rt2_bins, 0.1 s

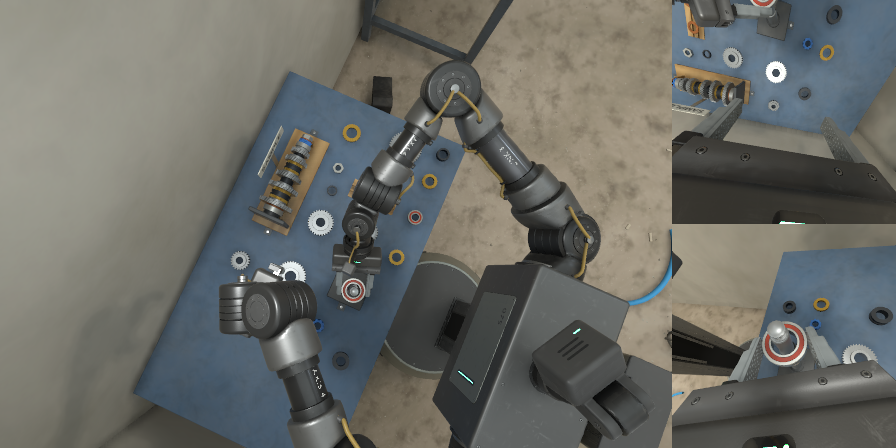R 407 14 240, -27 72 -64, 94 34 -1, 59. L 572 96 404, 0 0 -100, 0 100 0, 110. Camera 467 -16 1231, 5 -10 -99, -91 -41 0

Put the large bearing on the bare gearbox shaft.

0 128 127 114 128 128 128 141 128 128 128 128 128 128 0
